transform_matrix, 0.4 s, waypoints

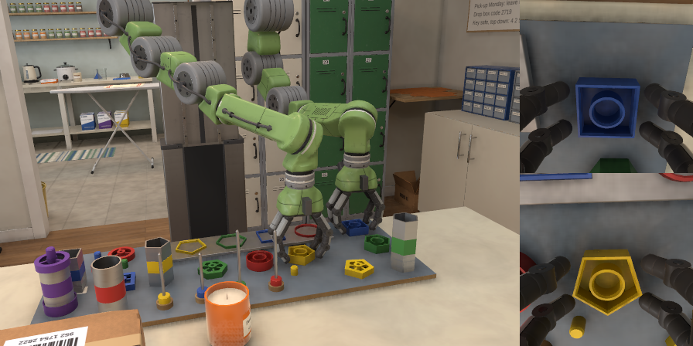R 567 130 893, 0 0 -100, 0 100 0, 57, tips 18 -37 147, 18 36 146, -18 36 146, -18 -36 146. L 473 300 893, 0 0 -100, 1 100 0, 60, tips 18 38 147, 18 -38 146, -18 -38 146, -18 38 146. Base. Camera 1380 -141 1335, -93 21 -30, 23 97 -3
right matrix: -1.000 0.000 0.002 0.567 0.000 1.000 -0.001 0.130 -0.002 -0.001 -1.000 0.893; gripper: 0.057; thumb: 0.018 -0.037 0.147; index: 0.018 0.036 0.146; middle: -0.018 0.036 0.146; ring: -0.018 -0.036 0.146
left matrix: -1.000 0.006 -0.004 0.473 0.006 1.000 0.003 0.300 0.004 0.003 -1.000 0.893; gripper: 0.060; thumb: 0.018 0.038 0.147; index: 0.018 -0.038 0.146; middle: -0.018 -0.038 0.146; ring: -0.018 0.038 0.146
base: 0.000 0.000 0.000

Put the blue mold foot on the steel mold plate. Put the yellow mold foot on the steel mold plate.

right matrix: -1.000 0.000 -0.001 0.567 0.000 1.000 -0.001 0.129 0.001 -0.001 -1.000 0.891; gripper: 0.058; thumb: 0.018 -0.036 0.147; index: 0.018 0.037 0.147; middle: -0.018 0.037 0.147; ring: -0.018 -0.037 0.147
left matrix: -1.000 -0.003 -0.002 0.472 -0.003 1.000 0.003 0.300 0.002 0.003 -1.000 0.890; thumb: 0.018 0.039 0.147
